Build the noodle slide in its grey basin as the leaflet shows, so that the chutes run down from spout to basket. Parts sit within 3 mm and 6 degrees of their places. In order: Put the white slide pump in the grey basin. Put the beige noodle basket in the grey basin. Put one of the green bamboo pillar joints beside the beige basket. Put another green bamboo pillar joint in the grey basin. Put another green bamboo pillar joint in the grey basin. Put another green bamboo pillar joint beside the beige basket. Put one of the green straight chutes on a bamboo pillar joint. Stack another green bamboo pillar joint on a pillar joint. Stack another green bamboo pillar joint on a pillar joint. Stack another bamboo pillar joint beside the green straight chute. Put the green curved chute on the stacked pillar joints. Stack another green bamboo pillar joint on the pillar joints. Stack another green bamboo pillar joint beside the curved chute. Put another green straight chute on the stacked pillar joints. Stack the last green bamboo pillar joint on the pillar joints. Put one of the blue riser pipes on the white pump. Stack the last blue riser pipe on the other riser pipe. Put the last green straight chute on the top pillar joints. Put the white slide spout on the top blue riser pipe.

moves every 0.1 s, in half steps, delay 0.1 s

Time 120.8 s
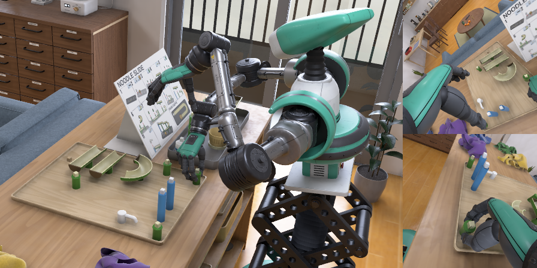C528 R522734614522596485441500419020t515528624i523563625m506563625r490540563l479540557e565681716 L499654579500600499595499467096t515512623i521394624m504394625r487393622l472396602e544658507

R500440500t501516496l501501498e494466506
R500414500r500500497l501501498e494458506
R501400506r500500497l500500498e496454509
R505398525500502500500
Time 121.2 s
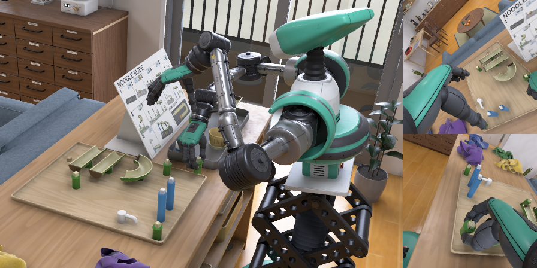C528 R522718614521597485441500419020t515528624i524563625m506563625r490540560l479541554e564672717 L499654579500600499595499467096t515512623i521394624m504394625r487393622l472396602e544658507

R510410550r500501497l500500498
R517436576500504500500
R523466596500504500500
R523486606501504498500r499501499l500501499e579494566
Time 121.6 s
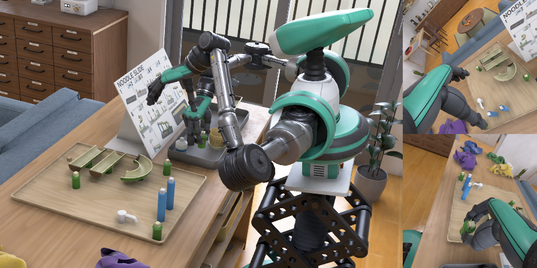C528 R525704629520597484439500421020t515528624i524563625m506563625r490541557l479541552e573667728 L499654579500600499595499467096t515512623i521394624m504394625r487393622l472396602e544658507

R524494609501506498500e586496562
R524494609501506498500e591498555
R524496609501506498500r500501499e592500546
R523496611501504498500e592494539
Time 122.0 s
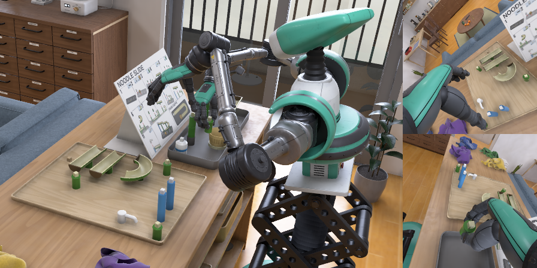C528 R530702652520597483435500424020t515528624i524563625m506563625r490542557l478542552e592666740 L499654579500600499595499467096t515512623i521394624m504394625r487393622l472396602e544658507

R524498609501504498500
R524498609501506498500
R523496611501506498500
R523496611501506498500
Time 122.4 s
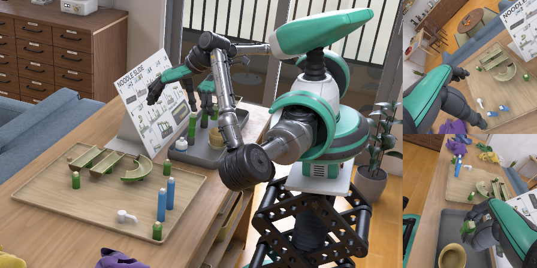C528 R535701675519597482432500426020t515528624i524563625m506563625r490542556l478542551e612665745 L499654579500600499595499467096t515512623i521394624m504394625r487393622l472396602e544658507

R525496610501504498500
R525496610501504498500
R524496609501506498500
R524496609501506498500
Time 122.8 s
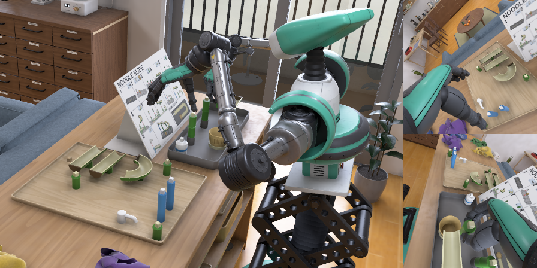C528 R540700698518597482429500429020t515528624i524563625m506563625r490542556l478542551e627663746 L499654579500600499595499467096t515512623i521394624m504394625r487393622l472396602e544658507

R524496609501506498500
R524496609500506500500
R523494606500504500500
R523494606501504498500
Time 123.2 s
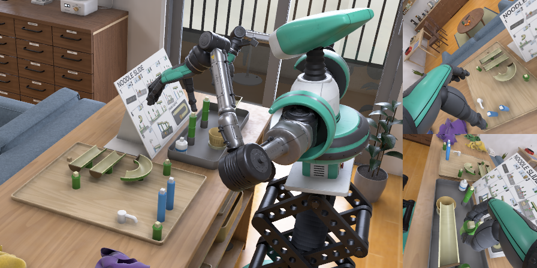C528 R545699721517597480427499432020t515528624i524563625m506563625r490542556l478542551e635661745 L499654579500600499595499467096t515512623i521394624m504394625r487393622l472396602e544658507

R523500599503506499500
R516522570
R507540536
R502532511501500498500t500516496m501493498r500501500
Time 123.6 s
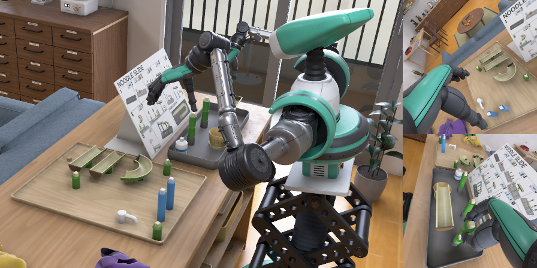C528 R548703736517597480425500434020t515528624i524563625m506563625r490542556l478542551e637661744 L499654579500600499595499467096t515512623i521394624m504394625r487393622l472396602e544658507

hold
hold
hold
hold
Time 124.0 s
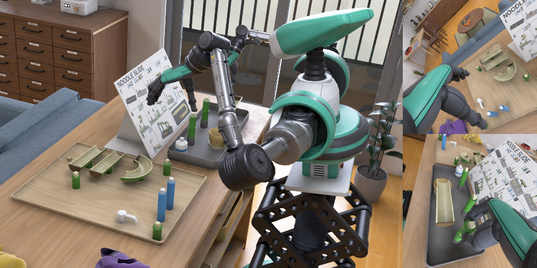C528 R548705736517597481425500434020t514528624i524563625m507564626r490543556l478542551e637661744 L499654579500600499595499467096t515512623i521394624m504394625r487393622l472396602e544658507

R500500500
R497510498500504500500t502515496
R493528496502510501500
R493540496502510501500
R498538496501506503500
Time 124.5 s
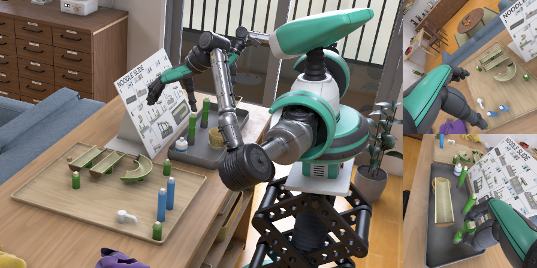C528 R547708736516597481422500437020t514528624i524563625m507563626r490543556l478542551e638661744 L499654579500600499595499467096t515512623i521394624m504394625r487393622l472396602e544658507

R499532497
R500528500t503515495i499492497
R500522500
hold
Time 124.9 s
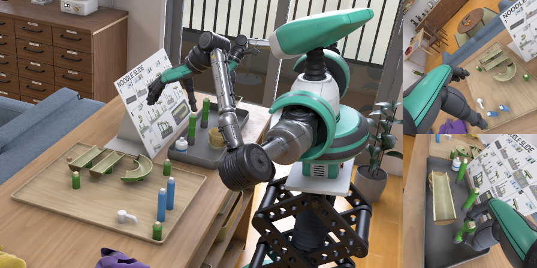C528 R547715735515597480421500439020t514528624i524563625m507563626r490543556l478542551e638662744 L499654579500600499595499467096t515512623i521394624m504394625r487393622l472396602e544658507

hold
hold
Rt501508498i499496499m499496499 L481496478t500495501i500505501m500506500r500506500l500504502
R502500501t500500501i500500501m500499500 L462490453t500489501i500511501m500511500r500511500l500508504
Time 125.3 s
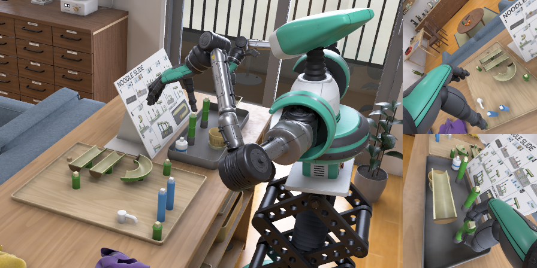C528 R547716735514597480421499439020t515528624i524562625m507563625r490543556l478542551e638662744 L498654577500600499595499467096t515511623i521396625m504395625r488394622l472397603e544658507

Rt500499500i500501500m500501500 L447486431t500489501i500512501m500512500r500512500l500508504
R500500500t500499500i500502500m500502500 L439486421502498501500t500488500i500512500m500512500r500512500
Rt500499499i500502499m500503499 L444488429t500488500i500511500m500512500r500512500l501506503
R500498500t500498500i500503500m500503500 L457488445t500488500i500511500m500512500r500512500l501510503
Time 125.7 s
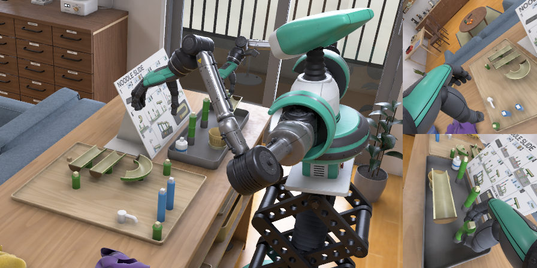C528 R547716735515597480421500439024t515525624i524565625m507565625r490543556l478542551e638662744 L486652562501600501595499468069t515496624i521412626m504411625r488411622l472405607e549658504

Rt500492500i500509500m500510500r500499502l500499501 L477494470t500495500i500502500m500501500r500506500l500509502
R500492500t500486500i500515500m500515500r500498506l501497503 L492498490t501482498i500508499m500504499r500505500l500509501
R501470498t500483500i500518500m500518500r500499505l501498505 Lt500497500i500504500m500504500r500503500l500503500
R499444497500502500500t500484500i500517500m500516500r500499503l500499503 Lt500499500m500505500l500503500
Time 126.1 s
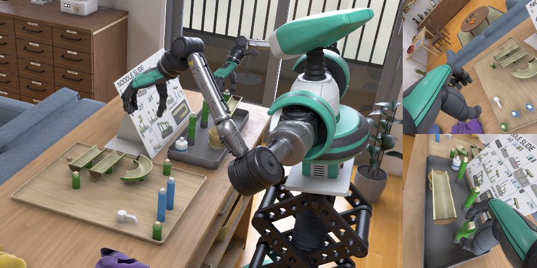C528 R547713735515597480421500439052t515513624i524579625m507580625r490541561l479539554e638662744 L482651559500600500595500468047t516481624i521421625m504418625r488419622l473417609e549658504

R490428479500506500500t500491500r500500502l500500502 Lm500503500
R477426456502510501500r500500502l500500502 Lm500501500
R461454429503516502500r500500502
R450490409505520503500r500500502
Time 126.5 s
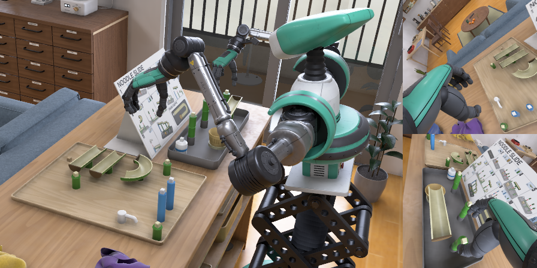C528 R542700727513597481416500445071t515504624i524590625m507590625r490541563l478539557e638661744 L483651559500600500595500468050t515486624i521421626m504420625r488420622l473418609e549658504

R445508402505522503500r500500502l500500502
R445510401504522505500e461508508
R445510399502524504500r500499501e450504507
R445510399504524505500r500499501
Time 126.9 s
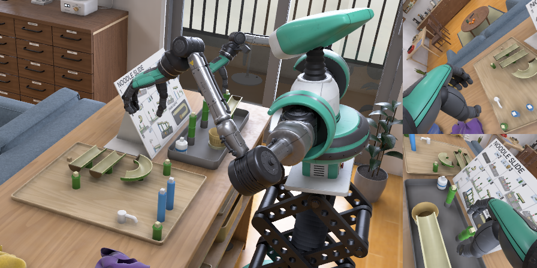C528 R530702706508598483408501460071t515504624i524590625m507590625r490541565l478539559e629662745 L483651559500600500595500468050t515486624i521421626m504420625r488420622l473418609e549658504

R445512399505522503500
R446512397505522503500
R446512397505524503500
R445512399505524503500
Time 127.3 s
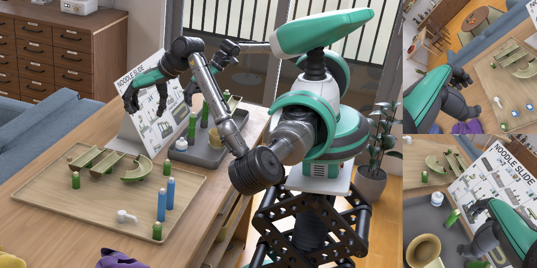C528 R519705685504599486403501476071t515504624i524590625m507590625r490540566l478539559e611665745 L483651559500600500595500468050t515486624i521421626m504420625r488420622l473418609e549658504

R445512399505524503500e384508469
R445512399506524502500e382504461
R445510399506522502500e379504444
R445512399506522502500e382508432
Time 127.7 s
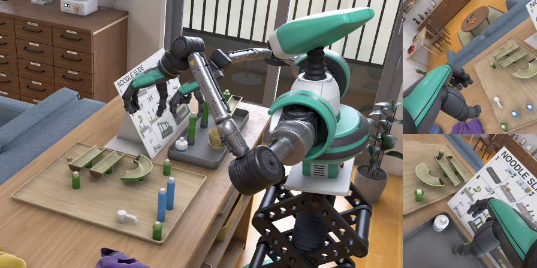C528 R507707664501599489400501492071t515504624i524590625m507590625r490540566l478539559e586667737 L483651559500600500595500468050t515486624i521421626m504420625r488420622l473418609e549658504

R445512399506524502500e388504419
R446514397504524501500e396502407
R445512399506524499500e405498397
R445512399507524500500e416498387
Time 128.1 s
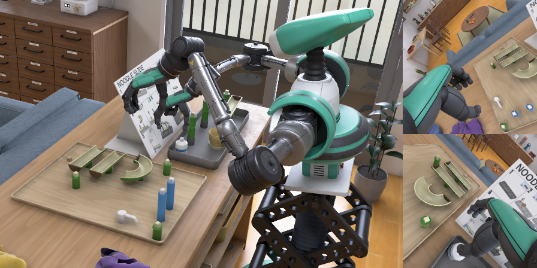C528 R495710642500600493400501510071t515504624i524590625m507590625r490540566l478539559e563667718 L483651559500600500595500468050t515486624i521421626m504420625r488420622l473418609e549658504

R445512399507524500500e427498378
R446514400507522500500e441498372
R446516400507522500500e454496367
R449516406506522499500
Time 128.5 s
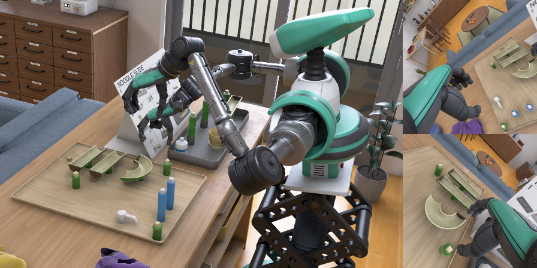C528 R483712621500600498404501526071t515504624i524590625m507590625r490540566l478539559e550667691 L482651559500600500595500468050t515486624i521421626m504420625r488420622l473418609e549658504

R464532435504516501500
R483548467502508501500
R494536491502504501500
hold
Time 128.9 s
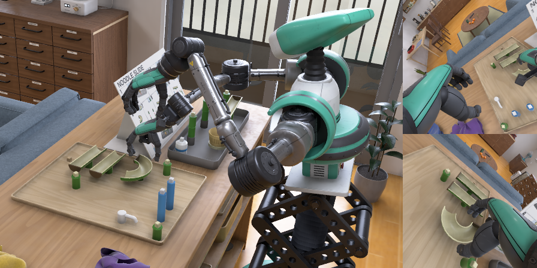C528 R478719612500600500406500534071t515504624i524590625m507590625r490540566l478539559e548669676 L482651558500600500595500468050t515486624i521421626m504420625r488420622l473418609e549658504

R499502502
hold
R500502500t500504500i499496500m499497500
R503512502t500507500i499493500m499495500
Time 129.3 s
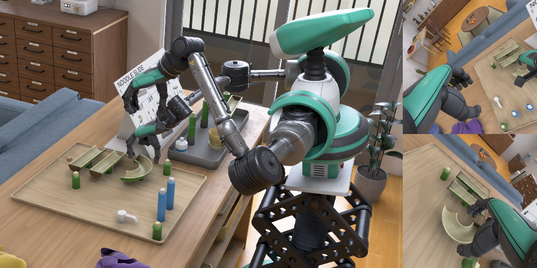C528 R478720612500600500406500534070t515504624i524589625m507589625r490540566l478539559e548670676 L483651559500600500595500468050t515486624i521421626m504420625r488420622l473418609e549658504

R504526505500498500500m500495500
R504540505t500506500i500494500m500495500
R502546504t500505500i500494500m500495500
R502540501t500505500m500495500
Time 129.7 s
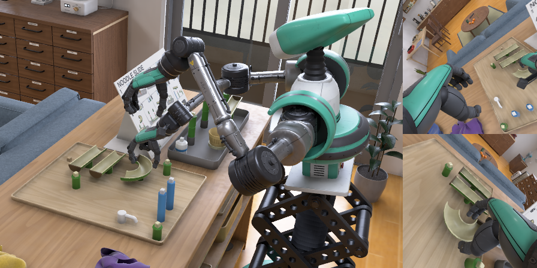C528 R478726612500600500406500533056t515511624i523582625m506584625r490540566l478539559e548672677 L483651559500600500595500468050t515486624i521421626m504420625r488420622l473418609e549658504

R500530500t500504500i500495500m500495500e502508497
R502518501t500504500i500496500m500495500e500498500
Rt500503500i500496500m500495500
Rt500504500i500496500m500495500
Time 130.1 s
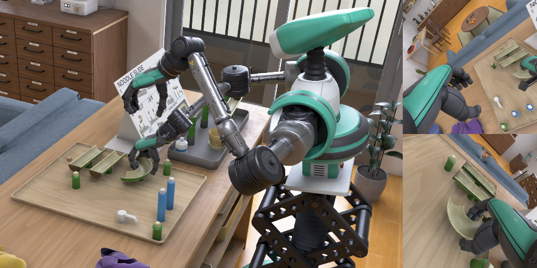C528 R479732613500600500406500533044t515517624i523575625m506577625r490540566l478539559e549674677 L483651559500600500595500468050t515486624i521421626m504420625r488420622l473418609e549658504

Ri500496500m500495500
Rt500504500i500496500m500495500
Ri500501500m500499500
R501494498t501504500i500498500m500497499
R501470498t501515497i500493499m500492497r500500498l501500498
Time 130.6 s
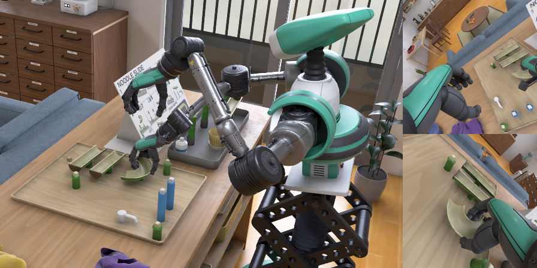C528 R478732613500600500406500533039t515520624i523573625m506573626r490540566l478539559e549674677 L482651559500600500595500468050t515486624i521421626m504420625r488420622l473418609e549658504

R502440501t502525493i499487497m500487495r500500497
R513418513500494500500t502527492i499486496m499486495l501501497
R527414528500488500500t502526493i499485497m499486496r500500497
R549434549500480500500t502525493r500500497l501500498
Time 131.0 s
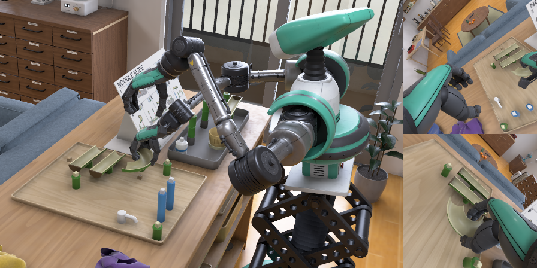C528 R480719614500600500405500530032t515524624i523571625m506571624r490540563l479540557e548668683 L482651558500600500595500468050t515486624i521421626m504420625r488420622l473418609e549658504

R569460567500472500500r500500497l500500498e526484613
R576478577500468500500t502526492r500500497l500500498e539488622
R580482579501466498500
R581484577501466498500r500501497l500501498
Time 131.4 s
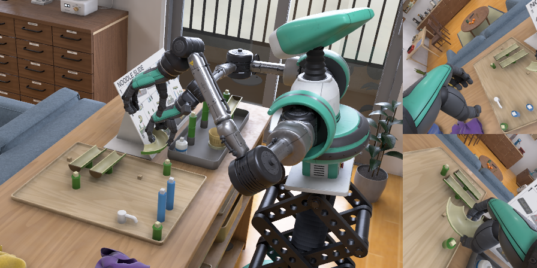C528 R494710628499600500401499511032t515523624i524570625m507570625r490540560l479540554e556666708 L482651559500600500595500468050t515486624i521421626m504420625r488420622l473418609e549658504

R579484576501468498500
R579484576501468498500e581494599
R581484577501466498500t503526492r499501499l500501498e594490593
R581484577499466497500e607492588
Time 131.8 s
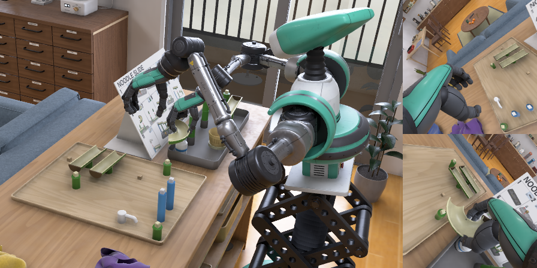C528 R511707644499600500401499487032t515523624i524570625m507570625r490541557l479541552e574665729 L482651559500600500595500468050t515486624i521421626m504420625r488420622l473418609e549658504

R578484578499466497500
R575484583501466498500i498486496r500501499
R569482588501466498500
R558484593501466498500
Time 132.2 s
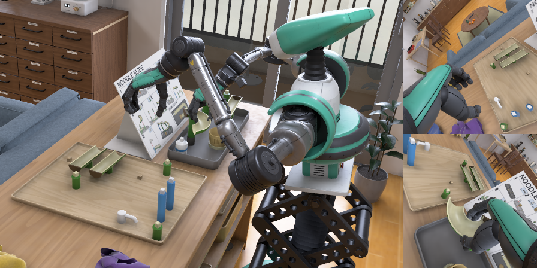C528 R527703661499600500407499463032t515523624i523570625m507570625r490542556l478542551e601664743 L483651559500600500595500468050t515486624i521421626m504420625r488420622l473418609e549658504

R548484599501466498500
R536484605501466498500
R527482609499468497500
R524484609499468497500
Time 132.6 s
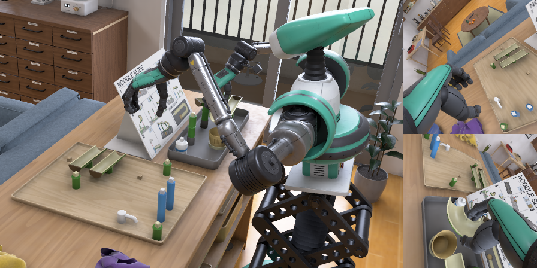C528 R537700682499600500419499441032t515523624i523570625m506570625r490542556l478542551e626662746 L483651559500600500595500468050t515486624i521421626m504420625r488420622l473418609e549658504

R523484611501468498500
R523484611501466498500
R523484611499466497500
R521484610499468497500
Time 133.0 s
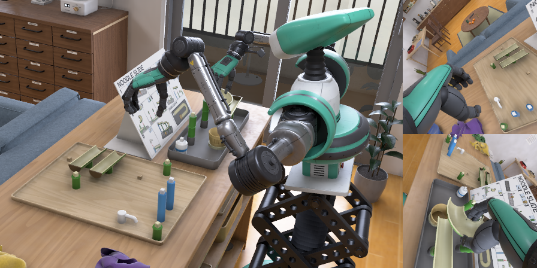C528 R541697702499600500433500425032t515523624i523570625m506570625r490542556l478542551e635660745 L483651559500600500595500468050t515486624i521421626m504420625r488420622l473418609e549658504

R521484610501468498500
R522484608501468498500
R523484606501468498500
R520486590501472498500
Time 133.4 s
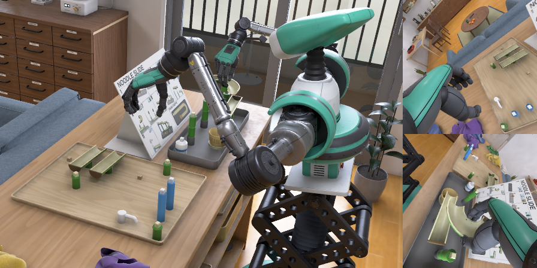C528 R546693725499600500453500412032t515523624i523570625m506570625r490542556l478542551e636660744 L483651559500600500595500468050t515486624i521421626m504420625r488420622l473418609e549658504

R514490569501478498500
R508496539501488498500
R503500514
hold
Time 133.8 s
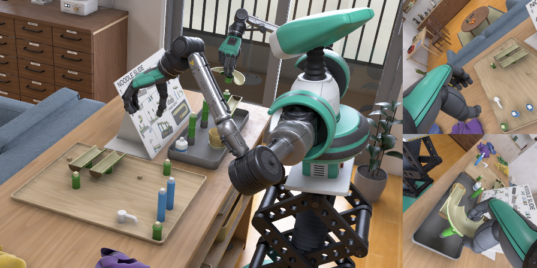C528 R549691740499600500468500405032t515523624i523570625m506570625r490542556l478542551e632661745 L482651559500600500595500468050t515486624i521421626m504420625r488420622l473418609e549658504

hold
R497522498496496495500
R493544493492492494500
R494550494493494496500
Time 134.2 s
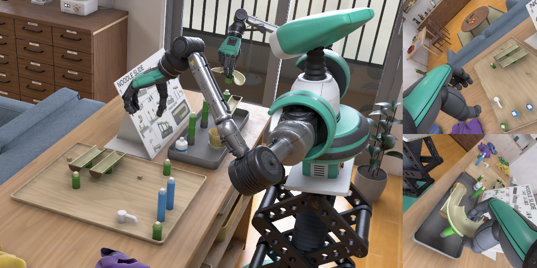C528 R549692739501600499469499405032t515523624i523570625m506570625r490542556l478542551e631661745 L483651559500600500595500468050t515486624i521421626m504420625r488420622l473418609e549658504

R497538498
R500520500
hold
hold
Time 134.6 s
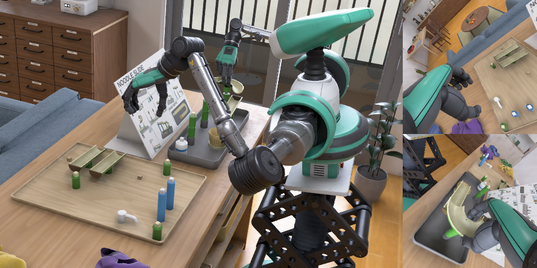C528 R548701739503600496471497404032t515523624i523570625m506570625r490542556l478542551e630663745 L482651559500600500595500468050t515486624i521421626m504420625r488420622l473418609e549658504

hold
R500508500
R500516500
R500512500
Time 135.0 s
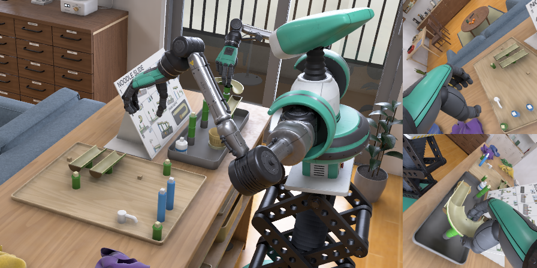C528 R548702738503600496471497404032t515523624i523570625m506570625r490542556l478542551e630663745 L483651559500600500595500468050t515486624i521421626m504420625r488420622l473418609e549658504

hold
hold
Rt501513497i500493498m500494498
R500498500t500499500i500499500m500499500
Ri500501500m500501500
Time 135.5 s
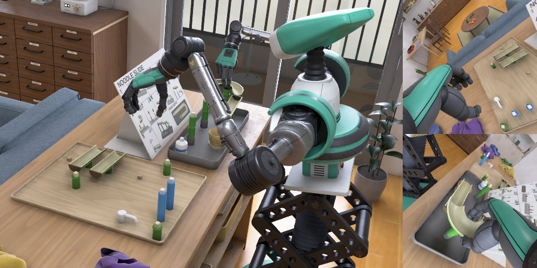C528 R548703738503600496471497404034t515522624i523571625m507570625r490542556l478542551e630663745 L483651559500600500595500468050t515486624i521421626m504420625r488420622l473418609e549658504

Rt500499500i500502500m500502500
R500498500t500499500i500502500m500502500
Rt500498500i500503500m500503500
R500496500t500492500i500509500m500509500r500500503l500499503
